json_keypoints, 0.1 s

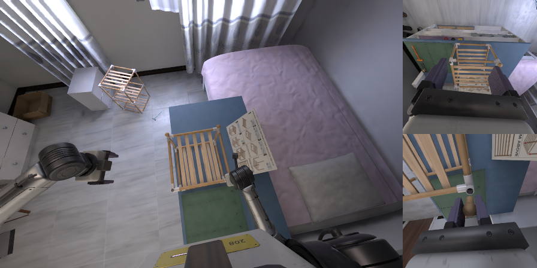R 220 -174 348, 0 -4 -100, 1 -100 4, 24. L 337 321 543, 1 -5 -100, 99 -14 1, 84. Base. Camera 215 -10 1064, 36 -6 -93, -17 -98 0
{"right": {"points": [219.7, -169.9, 468.1, 219.6, -152.2, 347.4, 219.9, -196.2, 348.9]}, "left": {"points": [336.4, 327.1, 663.3, 388.7, 314.0, 544.0, 285.4, 328.8, 542.8]}, "base": [0.0, 0.0, 0.000]}

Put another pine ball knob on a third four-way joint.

{"right": {"points": [220.3, -152.6, 456.3, 220.6, -162.9, 336.3, 220.8, -182.6, 339.7]}, "left": {"points": [336.3, 327.4, 663.3, 388.6, 314.3, 544.0, 285.3, 329.2, 542.8]}}
